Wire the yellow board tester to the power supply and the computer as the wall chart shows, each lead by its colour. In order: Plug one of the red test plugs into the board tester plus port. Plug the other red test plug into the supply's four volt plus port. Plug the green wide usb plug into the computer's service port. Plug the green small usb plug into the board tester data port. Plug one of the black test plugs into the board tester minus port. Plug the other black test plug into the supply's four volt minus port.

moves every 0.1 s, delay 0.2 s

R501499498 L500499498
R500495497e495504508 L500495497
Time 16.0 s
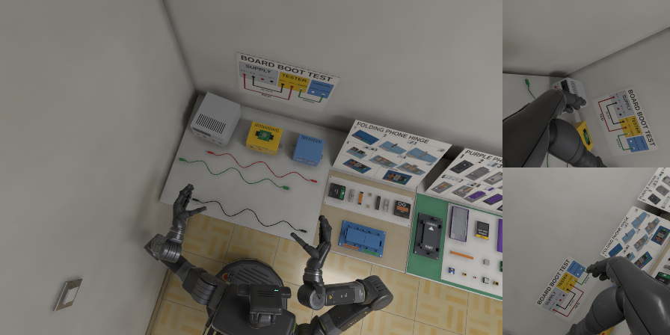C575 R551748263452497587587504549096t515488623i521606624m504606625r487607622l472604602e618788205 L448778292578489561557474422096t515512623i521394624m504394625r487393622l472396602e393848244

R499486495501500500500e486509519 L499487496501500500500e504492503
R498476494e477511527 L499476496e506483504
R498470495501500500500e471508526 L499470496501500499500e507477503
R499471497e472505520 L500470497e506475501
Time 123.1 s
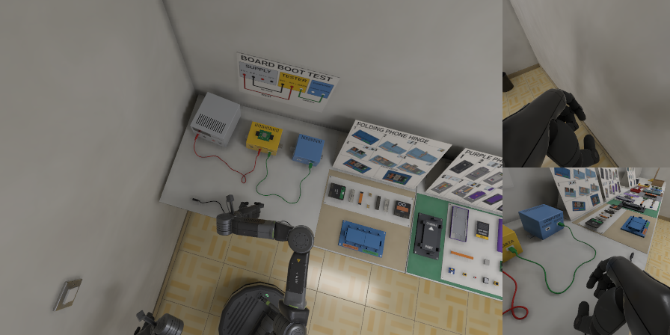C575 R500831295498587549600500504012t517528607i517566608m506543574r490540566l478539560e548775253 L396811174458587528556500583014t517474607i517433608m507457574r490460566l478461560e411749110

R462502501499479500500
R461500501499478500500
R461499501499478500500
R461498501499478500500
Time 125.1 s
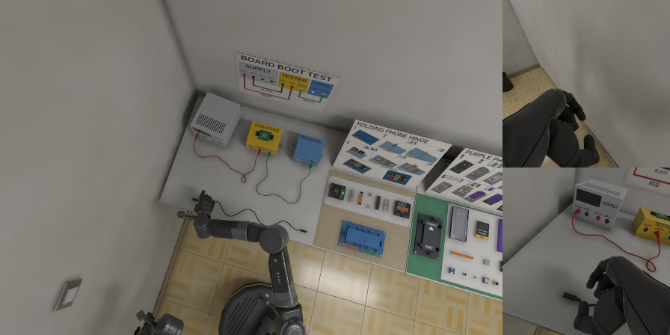C575 R438843298460591513532500595012t517528607i517566608m506543574r490540566l478539560e524777253 L396811174458587528556500583014t517474607i517433608m507457574r490460566l478461560e411749110

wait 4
R499502501500499500500
R497507502500498500500
R494513504500497500500
R492517506501497501500
R491519506501497501500
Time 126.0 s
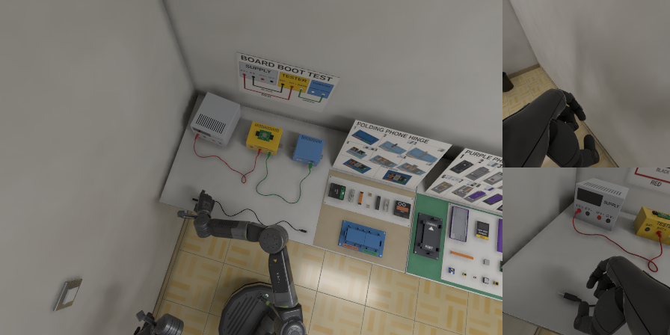C575 R438846298460591513531500595012t517528607i517566608m506543574r490540566l478539560e523779253 L396811174458587528556500583014t517474607i517433608m507457574r490460566l478461560e411749110

R492519505500497500500
R495515503500498500500
R498511501
R499507499
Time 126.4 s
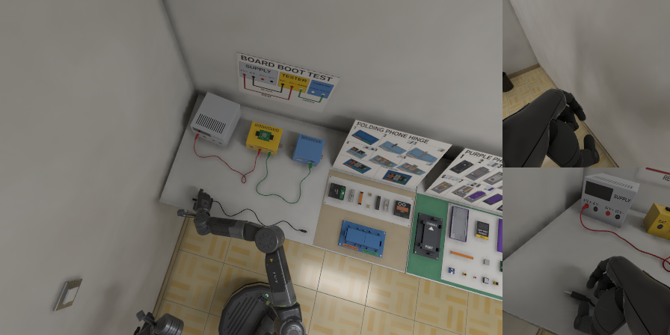C575 R434853301459591511527500596012t517528607i517566608m506543574r490540566l478539560e519783253 L396811174458587528556500583014t517474607i517433608m507457574r490460566l478461560e411749110

R500504499
hold
hold
Rt500503500i500497500
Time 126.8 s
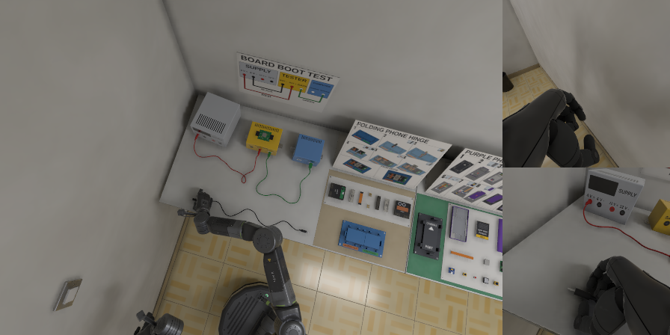C575 R434856301459590511526500596012t517528607i517566608m506543574r490540566l478539560e519784253 L396811174458587528556500583014t517474607i517433608m507457574r490460566l478461560e411749110

Rt500505500i500495500
hold
Ri501495500
Ri501495500
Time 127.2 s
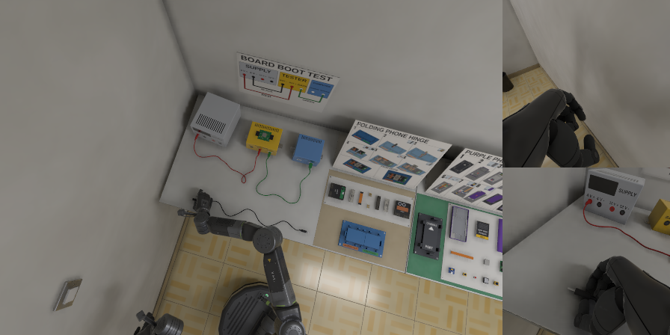C575 R434856301459590511526500596006t518532606i518562608m507543574r490540566l478539560e519784253 L396811174458587528556500583014t517474607i517433608m507457574r490460566l478461560e411749110

Rt500502500i501495500
Rt500502500i500495500
Rt500503500i500495500
Rt500503498i500497498
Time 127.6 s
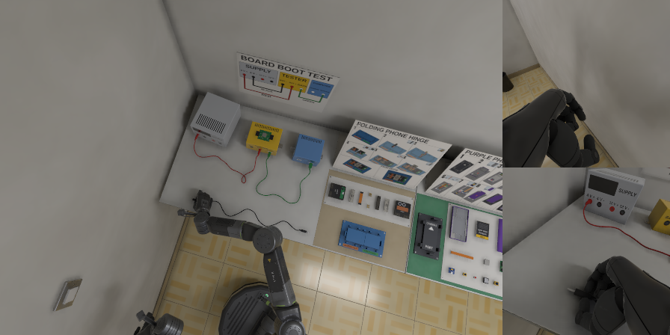C575 R434856301459590511526500596001t518534606i519557608m507543574r490540566l478539560e519784253 L396811174458587528556500583014t517474607i517433608m507457574r490460566l478461560e411749110

Rt501511494i502490493m500500497r500500497l501500498
Rt502519488i504483487
Rm500500497r500500497l501500497
Rt502519489i504483488m500500497r500500497
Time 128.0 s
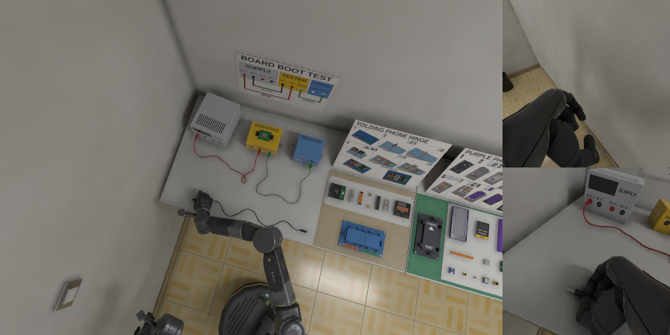C575 R434856301459590511526500596000t518535605i519555607m507543572r490540564l479539558e519784253 L396811174458587528556500583014t517474607i517433608m507457574r490460566l478461560e411749110

Rt502519488i504482487m500500497r500500497l501500498
Rm500500497r500500497l500500498
Rm500500497r500500497l500500498
hold
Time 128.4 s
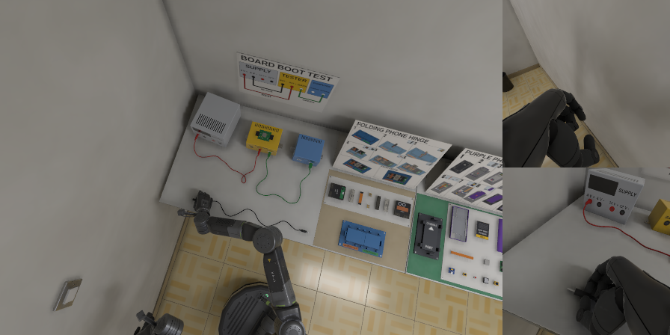C575 R434856301459590511526500596000t518536605i519555607m507543568r490540561l479540555e519784253 L396811174458587528556500583014t517474607i517433608m507457574r490460566l478461560e411749110

Ri504481486m500500497r500501497l500501498
R500498499
R500495499
R500490499m500501498r500501499l500501498
R500484499t501515490i503484489r500501499e501490499
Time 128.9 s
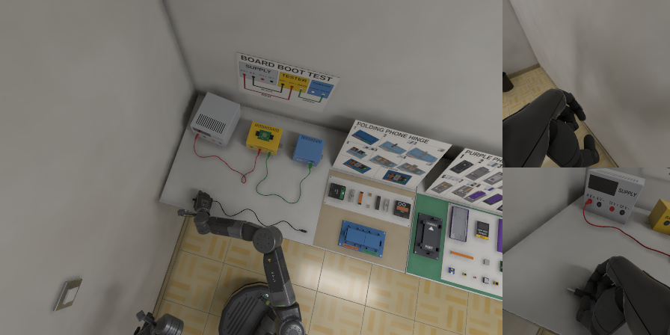C575 R434856301459590511526500596000t518536606i519556607m507543565r490541557l478540553e519784253 L396811174458587528556500583014t517474607i517433608m507457574r490460566l478461560e411749110

R500483499t501511493i502488492m500501498r500501498l500501498
R500485499t500507496i501491495m500501498
R500490498m500501499r499501499
Rt501507496r499502500
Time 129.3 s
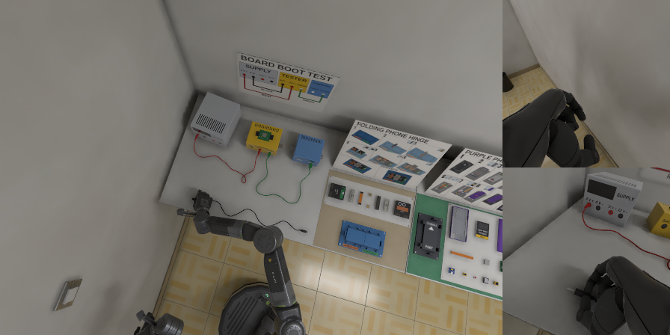C575 R434852301459590511526500596000t518536606i520556608m507545562r490542556l478542551e519781253 L396811174458587528556500583014t517474607i517433608m507457574r490460566l478461560e411749110

hold
hold
hold
R500498497
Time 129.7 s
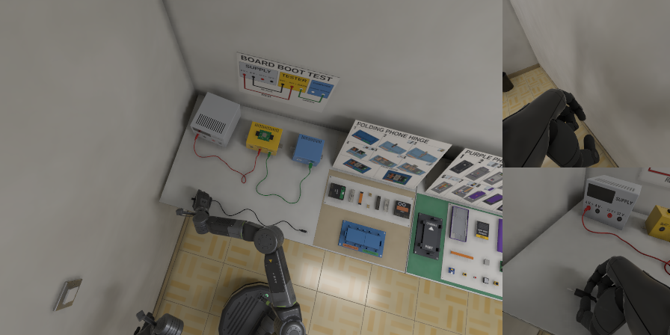C575 R434850301459590511526500596000t518535605i519555607m507545562r490543555l478542550e520780253 L396811174458587528556500583014t517474607i517433608m507457574r490460566l478461560e411749110

R500498496 B502499499
R500498494500499500500 B504498498
R500499494 B505498497
R499500493 B505497497
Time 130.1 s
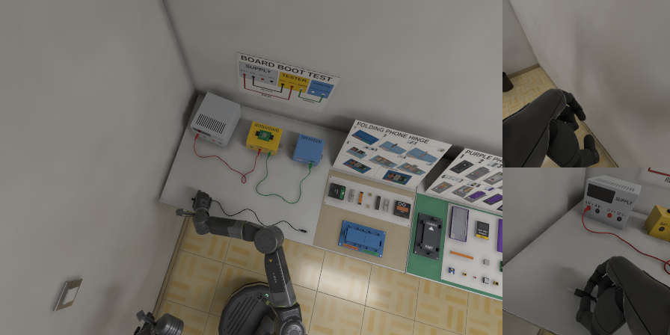C575 R434850301459590511526500596000t518535605i519555607m507545562r490543556l478542550e520780253 L396811174458586528556500583014t517474607i517433608m507457574r490460566l478461560e410749111

R499498491 B506497497
R499497488500499500500 B507496496
R499498487 B509496496
R498499486500498500500 B510496495
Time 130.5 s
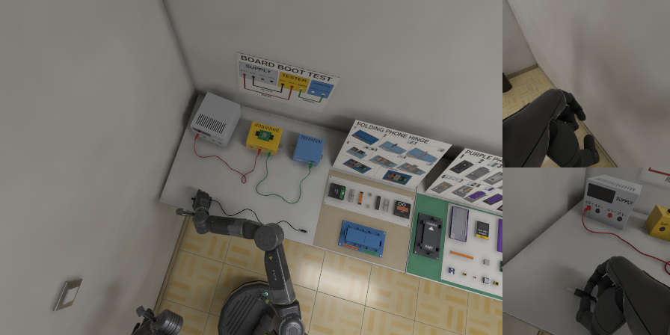C575 R434850301459590511527500596000t518535605i519555607m507545562r490543556l478542550e520780256 L395811178459587528557500582014t517474607i517433608m507457574r490460566l478461560e409749115

R498499486 B510495495
R498499484 B511495494
R499498483500499500500 B512494494
R498499482500498500500 B513494493
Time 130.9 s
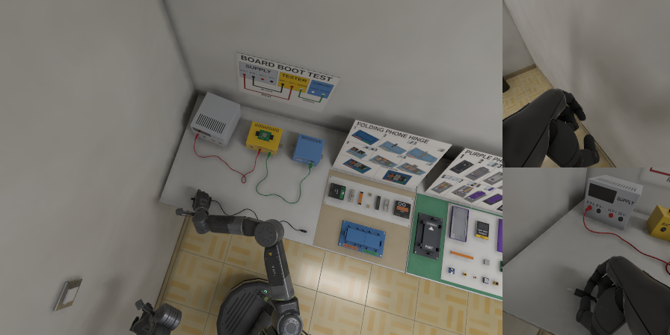C575 R433850301459591511526500597000t518535605i519555607m507545562r490543556l478542550e520779259 L393811183459587529558500582014t517474607i517433608m507457574r490460566l478461560e407749119

R497498481 B513493493
R498499480500498500500 B513494493
R497498479500498500500 B514493492
R498498478500498500500 B515493492
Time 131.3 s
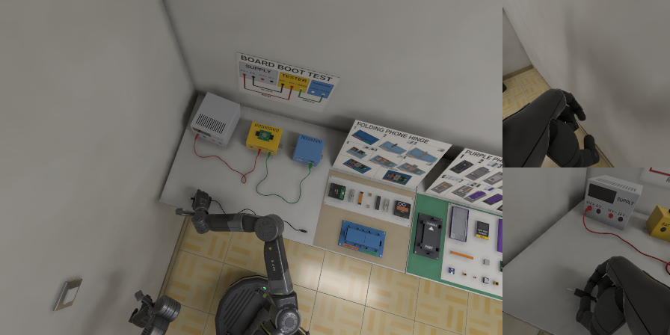C575 R433850301459590511526500597000t518535605i519555607m507545562r490543556l478542550e520779265 L392811192460587529560500580014t517474607i517433608m507457574r490460566l478461560e404749128

R497498478500498500500 B516492492
R497500478500498500500 B516493492
R497498477500498500500 B516492491
R497498477500498500500 B516492491
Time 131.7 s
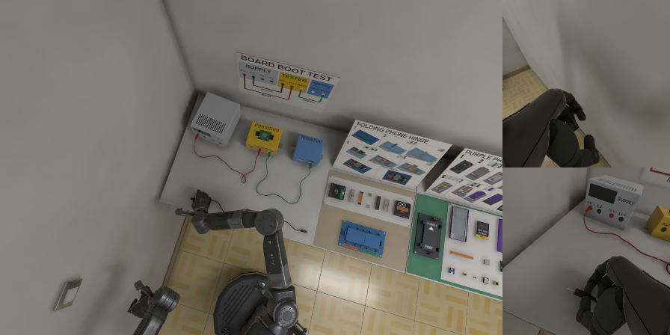C575 R433850301459590511526500597000t518535605i519555607m507545562r490543556l478542550e520778271 L390811201460587530561500579014t517474607i517433608m507457574r490460566l478461560e400749137

R497498477500498500500 B516492492
R497498477500498500500e493495498 B516492492
R496499477500498500500 B516492491
R497498477500498500500 B516492491
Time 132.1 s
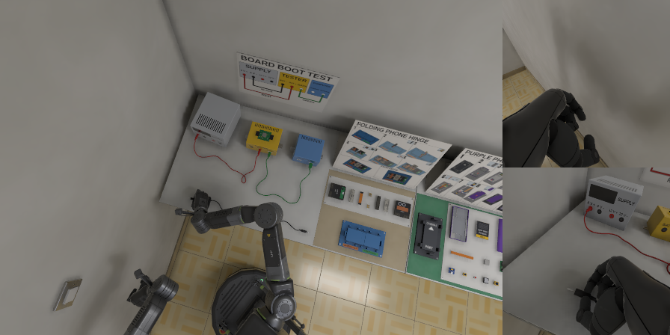C575 R432850301459590511526500597000t518535605i519555607m507545562r490543556l478542550e519777277 L389811210461587531563500577014t517474607i517433608m507457574r490460566l478461560e397749146

R498500477500498500500 B516493492
R498499477500498500500 B516493492
R497499478500498500500 B515493492
R497498478500498500500 B515492492
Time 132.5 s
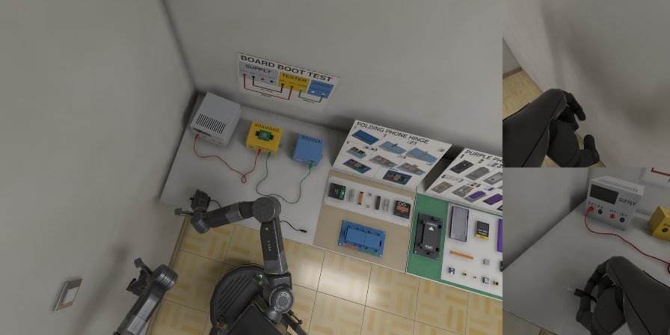C575 R432850301458590511526500597000t518535605i519555607m507545562r490543556l478542550e517776282 L387811220462587532565500576014t517474607i517433608m507457574r490460566l478461560e394749155

R498499479500498500500 B514493492
R498499480 B514493492
R498499481500498500500 B513494493
R497498482 B513494494
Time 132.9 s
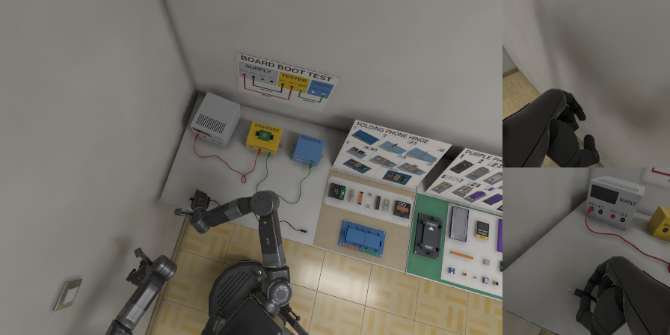C575 R432850301458590511526500597000t518535605i519555607m507545562r490543556l478542550e516776288 L386811229463587533567500574014t517474607i517433608m507457574r490460566l478461560e392749164

R498499483 B512494494
R498498484500499500500 B511494494
R499499485 B510495494
R499498486500498500500 B509496495
